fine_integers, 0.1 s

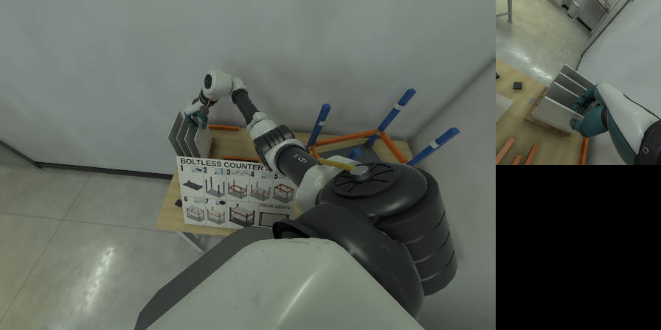R 616 -249 212, -2 -3 -100, 76 65 -3, 14, tips 15 32 124, 23 62 125, 6 61 126, -10 40 66, -22 39 59. Base. Head -38 57. Camera 47 -48 809, 42 -33 -84, -62 -78 0
61614,-24856,21247,-13122,-28429,521,1428,1506,3204,12425,2343,6158,12517,631,6106,12565,-967,4032,6645,-2162,3910,5935,0,0,0,-6707,9989

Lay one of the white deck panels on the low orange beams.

61655,-24892,21233,-13124,-28436,528,1240,1513,3458,12426,2342,5962,12517,630,5800,12566,-952,4042,6621,-2094,3932,5981,13,17,2,-6722,9965
